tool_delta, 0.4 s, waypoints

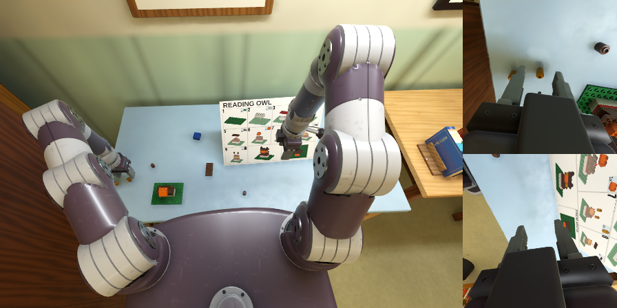R 195 707 402, 0 100 0, -1 0 100, 49. L -451 874 377, -1 100 1, 100 1 1, 49. Base. Camera 921, 0 88 48, 100 0 0

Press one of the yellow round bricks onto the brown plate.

R500500500500500500500 L500501514500500500490
